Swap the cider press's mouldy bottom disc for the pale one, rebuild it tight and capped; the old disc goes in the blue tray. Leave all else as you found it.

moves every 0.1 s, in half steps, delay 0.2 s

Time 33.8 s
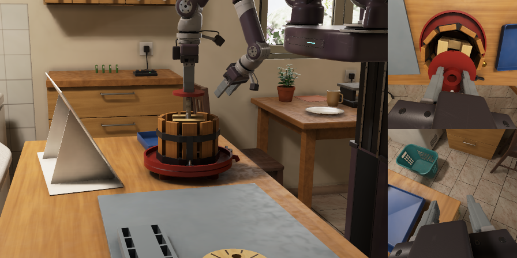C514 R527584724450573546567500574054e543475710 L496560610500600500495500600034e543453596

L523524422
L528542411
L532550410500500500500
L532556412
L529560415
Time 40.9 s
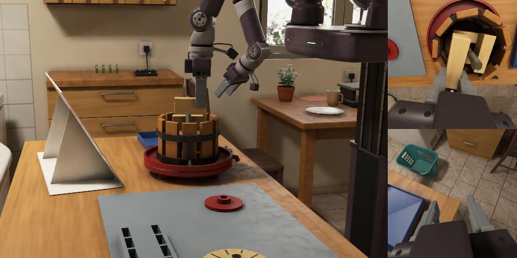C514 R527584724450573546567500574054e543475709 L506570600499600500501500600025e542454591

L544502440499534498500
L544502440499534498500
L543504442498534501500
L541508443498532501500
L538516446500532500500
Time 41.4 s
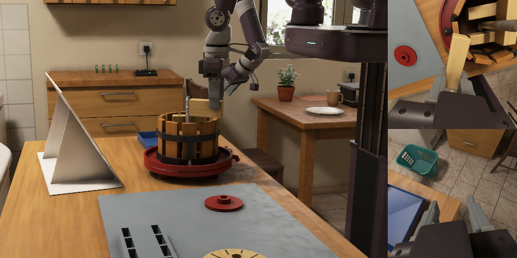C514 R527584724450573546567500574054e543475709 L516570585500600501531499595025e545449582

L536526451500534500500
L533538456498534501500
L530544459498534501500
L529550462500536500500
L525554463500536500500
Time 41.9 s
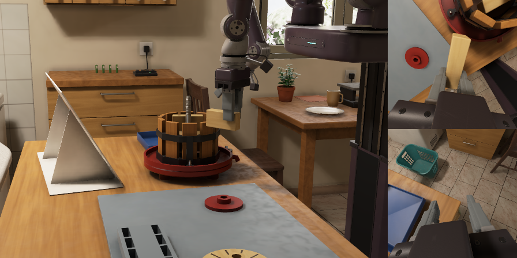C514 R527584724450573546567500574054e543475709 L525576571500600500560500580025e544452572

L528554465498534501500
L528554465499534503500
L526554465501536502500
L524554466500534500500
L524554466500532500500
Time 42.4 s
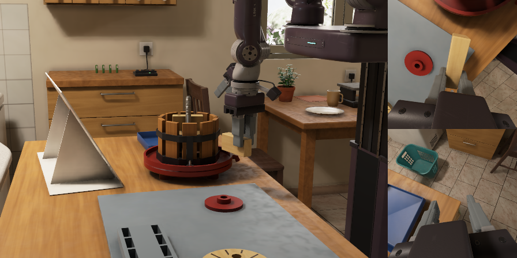C514 R527584724450573546567500574054e543474710 L532591561500600500582500557025e541464562

L523554468498530501500
L514554480499518503500
L506552492501508502500
L504540499500502500500
L502528499
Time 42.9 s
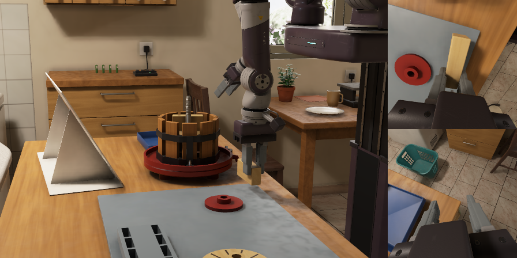C514 R527584724450573546567500574054e543474710 L537607553500600500595500532025e542480554

L503514501
hold
hold
hold
L502498499
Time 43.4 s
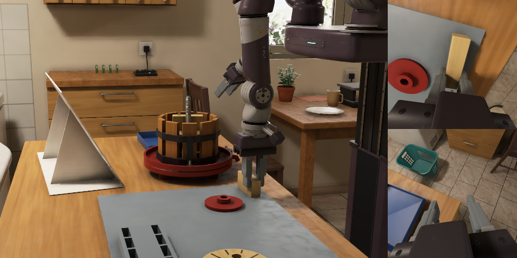C514 R527584724450573546567500574054e543475710 L538613553500600500595500531025e541486554

hold
hold
hold
L502500499500500500510
hold
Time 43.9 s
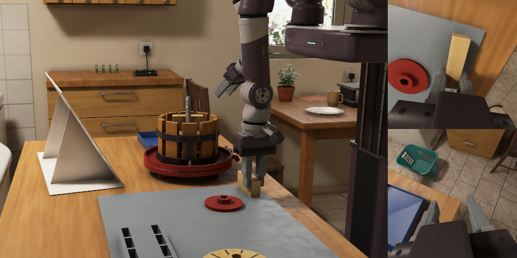C514 R527584724450573546567500574054e543475709 L537613553500600500595500531025e541486554

L502496499
L502476499
L501454502
L492440518500490500500
L482436538500478500500
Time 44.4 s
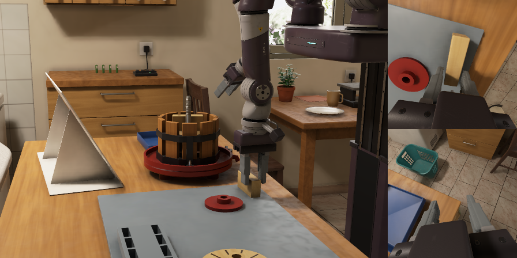C514 R527584724450573546567500574054e543475709 L537610553500600500595500531035e541484554

Re498500501 L470436559500468500500e510442562
L462438573500460500500e511446573
L460438578502456499500e509450571
L456438579501454497500e510452571
L456442579502452499500
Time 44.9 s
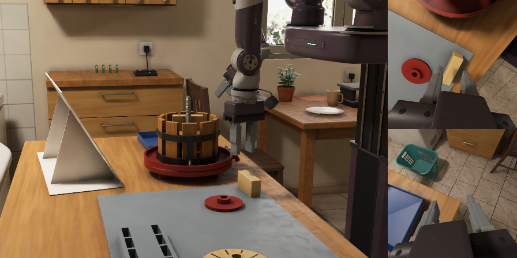C514 R527584724450573546567500574054e543475710 L530593567499600500583501555035e542469566

L457444581500452500500
L458450583502450499500
L454460586502450499500
L453470589502448499500
L452478592502448499500
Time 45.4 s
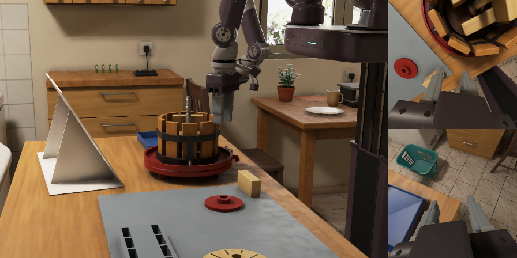C514 R527584724450573546567500574054e542475710 L518579589500600499551501586035e545458584

L453484589503448501500
L454488586503448501500
L464492572503456501500
L474494552501468502500
L487496528501482502500
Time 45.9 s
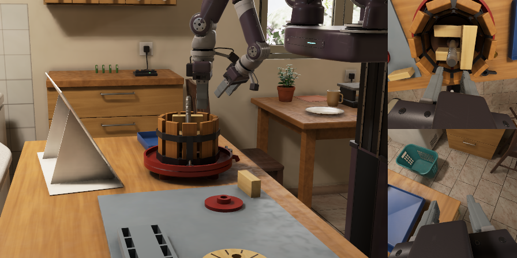C514 R527584724450573546567500574054e543475710 L505574613500600500506500600035e544460598

hold
L503498501
L502498499502500499500
hold
hold
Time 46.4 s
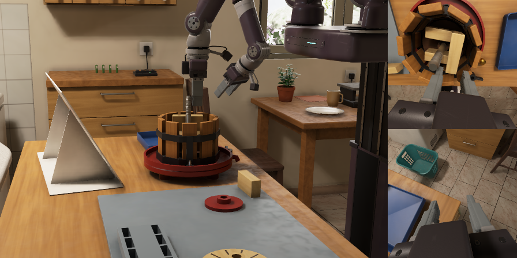C514 R527584724450573546567500574054e543475710 L503574619500600500494500600035e544463602

L501516497
L503534497500498500500
L503542497
L501542497
L502536499
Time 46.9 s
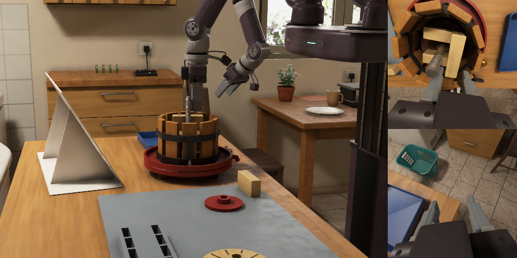C514 R527584724450573546567500574054e543475710 L502579619500600500494500600035e543466602

L504526499
L504514499
hold
hold
hold
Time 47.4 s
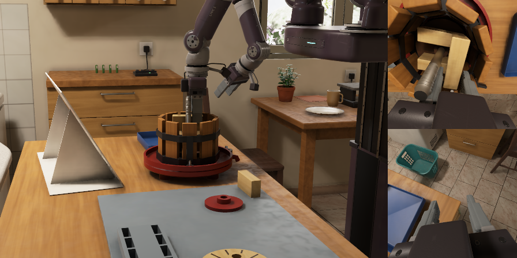C514 R527584724450573546567500574054e543475710 L502586619500600500493500600035e541473603

L502498499500500500465
hold
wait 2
L501494497
L501472497
L502444499
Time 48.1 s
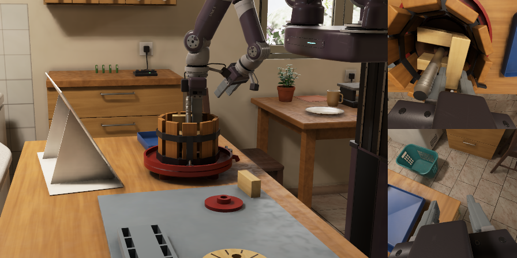C514 R527584724450573546567500574054e543475710 L502586619500600500493500600025e541473603

L504418499
L506402498
L503394497
L502398495
L505420483500498500500
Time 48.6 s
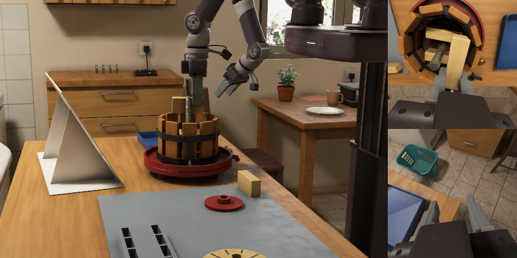C514 R527584724450573546567500574054e543475710 L502570619500600500493500600025e545460601

L507448466500496500500
L511482441499492498500
L513510419499488498500
L514530408500486500500
L516542407498486501500
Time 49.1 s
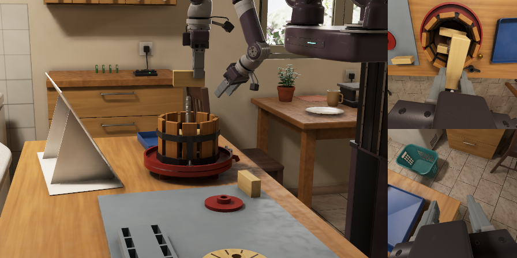C514 R527584724450573546567500574054e542475710 L504553612500600500490500600025e550447595

L516550409498486501500
L517556411498486501500
L515562418498488501500
L514568425499490503500
L512574434499492503500
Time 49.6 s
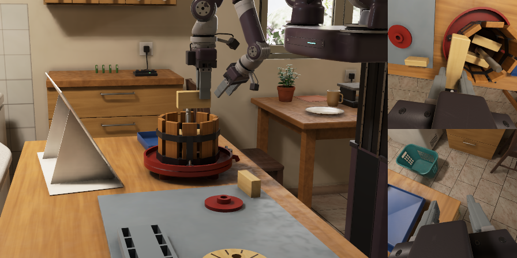C514 R527584724450573546567500574054e543475710 L507565587501600501477500597025e546451583

L511582443500494500500
L510590450500496500500
L509594454499496503500
L509594459
L508590463499498503500
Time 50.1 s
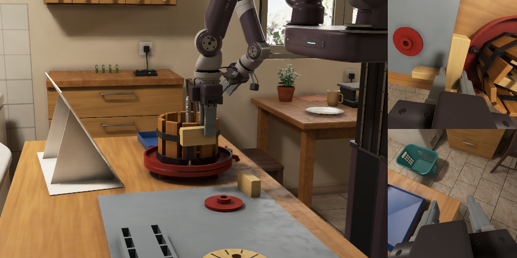C514 R527584724450573546567500574054e543475710 L509587571501600501470500596025e540467572

L505578477
L502562489
L501542497
L502528499
L502514499
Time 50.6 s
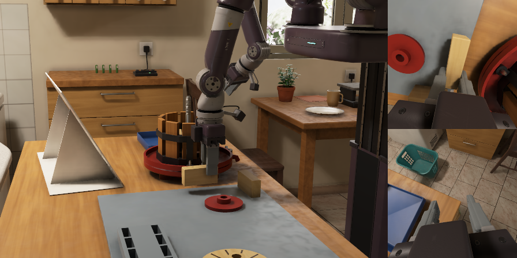C514 R527584724450573546567500574054e543475710 L510609563501600500469500595025e536487566

hold
hold
hold
L502502499500500500510
hold
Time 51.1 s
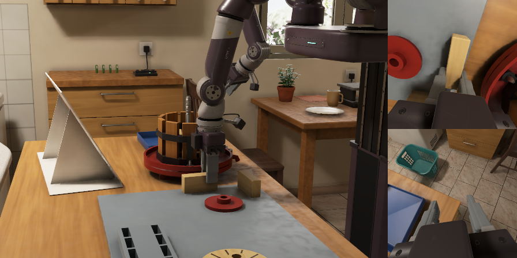C514 R527584724450573546567500574054e543475710 L510613563500600500469500595025e536491566

hold
hold
L502482499
L502456499
L500432506500502500500
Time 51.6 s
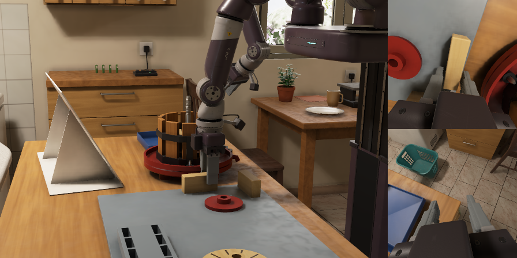C514 R527584724450573546567500574054e543475710 L510613563500600500469500595035e536492566

L497416514500506500500
L488410532500510500500
L476414551500514500500
L470420564501518497497
L467424569501520497500
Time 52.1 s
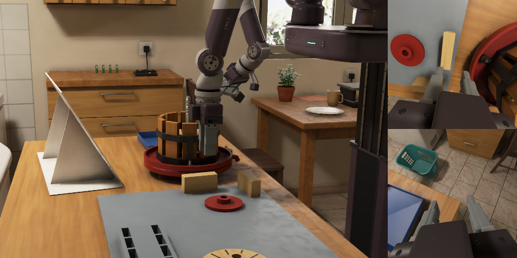C514 R527584724450573546567500574054e543475710 L508593568499600500474500597035e538475569

L470426570502520499500
L473428567500518500500
L477446555500514500500
L484474538502510499500
L490502520502506499500
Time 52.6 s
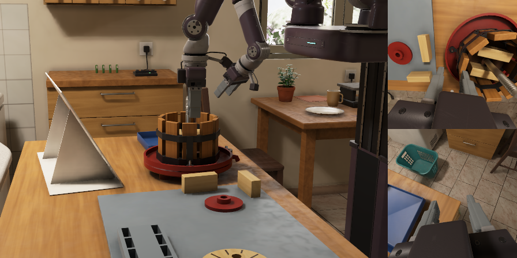C514 R527584724450573546567500574054e543475710 L499574586499600499491501600032e541461581

L498528507
L502530499
L502514499
hold
L504498499
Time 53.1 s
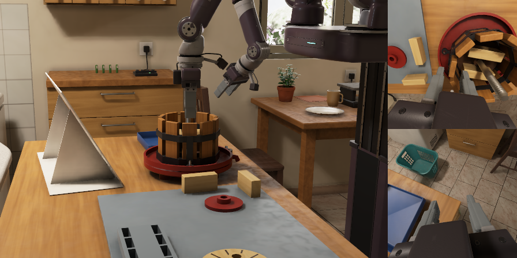C514 R527584724450573546567500574054e543475710 L497577590500600500494500600032e539464585

hold
L503512497
L503534497
L501550497500498500500
L502556499
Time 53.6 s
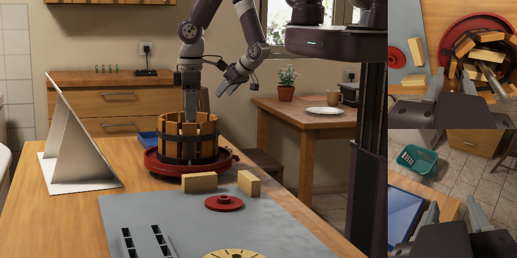C514 R527584724450573546567500574054e543475710 L498578590500600500494500600032e539465585

L504558499
L504560499
L502554499
L502546499
L502530499
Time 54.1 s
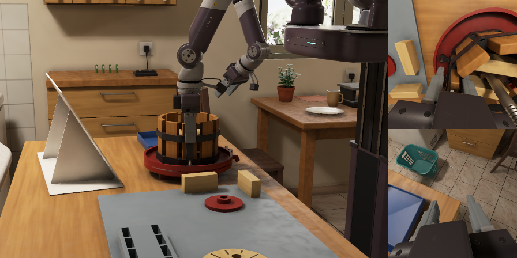C514 R527584724450573546567500574054e543475710 L498594590500600500493500600032e535478585

L502512499
hold
hold
hold
L503498497500500500468
hold
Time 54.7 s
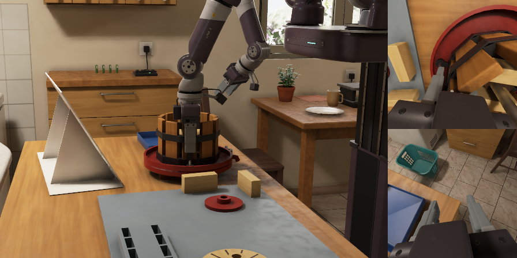C514 R527584724450573546567500574054e543475710 L497601590500600500493500600032e534484585

hold
hold
L502496499
L503480501506500500500
L501460504511500500500
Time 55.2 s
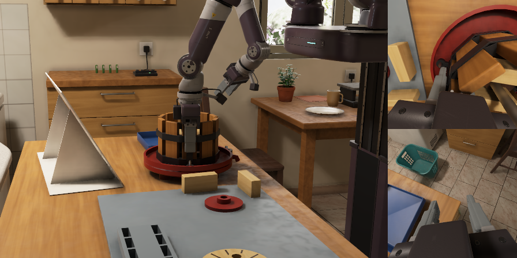C514 R527584724450573546567500574054e543475710 L498601590500600500493500600024e534484585

L499430504
L500408500507500502500
L501392497
L501380497
L498376501
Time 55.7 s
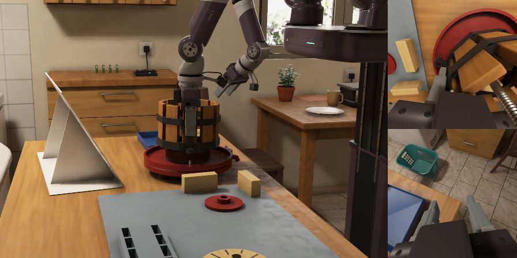C514 R526584724450573546567500574054e543475710 L498589591500600503494497600025e536474584

L498382501
L499390498504498501500
L499400492504496501500
L498424475504488501500
L498450458505478502500
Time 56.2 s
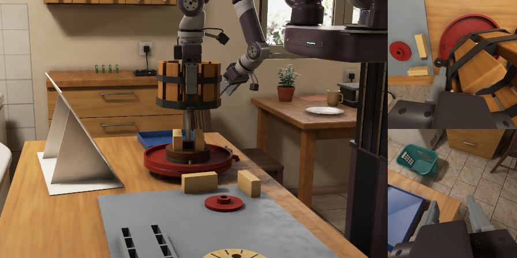C514 R527584724450573546567500574054e543475710 L498560591500600503494497600025e545452583

L497470444505470502500
L497482433504466501500
L497492431504466501500
L497500433503466503500
L498512435503466503500
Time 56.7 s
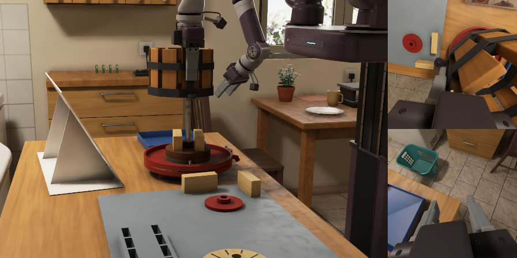C514 R527584724450573546567500574054e543475710 L497550577500600503469497595025e549445576

L499526437505466502500
L498540441506464504500
L499550443504464505500
L499556443504466505500
L497558444504466505500
